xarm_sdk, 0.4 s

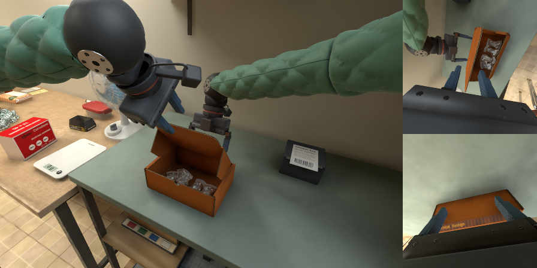R 779 125 64, -34 -1 -94, 1 -100 0, 110. L 612 123 259, 60 1 -80, -80 -1 -60, 40. Base. Camera 307 -101 452, 76 39 -52, 47 -88 3
right.set_servo_cartesian([778.9, 124.8, 64.4, 179.7, 19.9, 0.6])
right.set_gripper_position(849)
left.set_servo_cartesian([611.9, 123.5, 258.9, -142.8, 0.1, -89.4])
left.set_gripper_position(312)
base.move(0.0, 0.0, 0.0)

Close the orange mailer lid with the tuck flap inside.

right.set_servo_cartesian([772.7, 124.1, 64.1, 180.0, 19.9, 0.7])
left.set_servo_cartesian([624.5, 122.3, 235.8, -139.6, 0.0, -88.9])
